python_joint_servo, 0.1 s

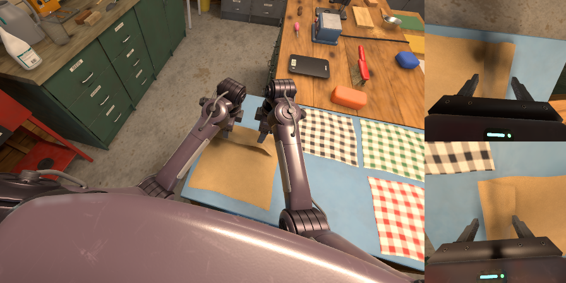R joints 24 -7 -18 86 1 -110 -71, 540 -67 961, 2 0 -100, -100 2 -2, 76. L joints 18 -3 -23 97 1 -105 -70, 525 65 966, 17 0 -99, 99 -2 17, 74. Torso joints 822. Base. Camera 122 18 1518, 50 14 -86, 27 -96 0
right.servo_j([0.418, -0.127, -0.315, 1.507, 0.023, -1.917, -1.237])
right.gripper.move(0.076)
left.servo_j([0.309, -0.054, -0.397, 1.691, 0.026, -1.837, -1.213])
left.gripper.move(0.074)
torso.move(0.822)
base.move(0.000, 0.000, 0.000)

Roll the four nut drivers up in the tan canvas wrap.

right.servo_j([0.426, -0.137, -0.304, 1.484, 0.023, -1.922, -1.243])
left.servo_j([0.421, -0.131, -0.336, 1.497, 0.021, -1.908, -1.250])
